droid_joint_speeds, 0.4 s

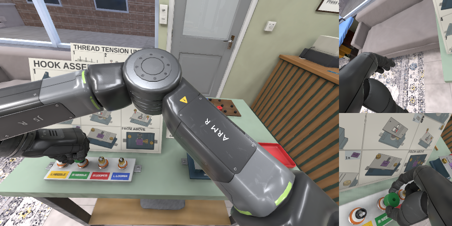R joints 120 -13 -101 75 -79 115 -21, 439 71 68, 0 0 -100, 23 -97 0, 11, tips 15 29 124, 23 64 126, 7 45 63, -10 43 56, -22 42 51. L joints 131 68 -67 101 92 -109 33, 417 370 313, 0 0 -100, -100 0 0, 96, tips 15 12 123, 21 -106 124, 4 -106 125, -13 -107 122, -28 -104 102. Torso joints 186. Base. Head -29 32. Camera 151 -41 418, 65 -41 -64, -48 -87 8

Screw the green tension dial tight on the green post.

[0.07, 0.00, 0.00, 0.01, 0.05, 0.00, -0.01, 0.89, -0.021, -0.072, 0.028, 0.013, 0.073, 0.033, 0.000, 0.000, 0.000, 0.000, 0.000, 0.000, 0.000, 0.000, 0.000, 0.02, -0.01, 0.01, -0.01, 0.01, -0.02, 0.00, 0.00, 0.000, 0.000, 0.000, 0.000, 0.000, 0.000, 0.000, 0.000, 0.000, 0.000, 0.000, 0.000, 0.000, 0.000, 0.000, -0.006, 0.000, 0.000, 0.000, 0.00, 0.00]
